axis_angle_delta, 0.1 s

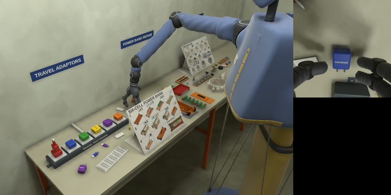R 775 -375 45, 15 20 -97, -79 61 1, 53, tips 0 -39 163, 15 37 164, -15 37 164. Base. Camera 530 1182 1134, 7 -84 -54, -100 -7 -1

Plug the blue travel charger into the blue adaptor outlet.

position: 0.2 -0.2 -2.1; rotation: -0.15 -0.90 -0.41 0.1; gripper: 5.3; index: 0.0 0.0 0.0; middle: 0.0 0.0 0.0
base: 0.0 0.0 0.0
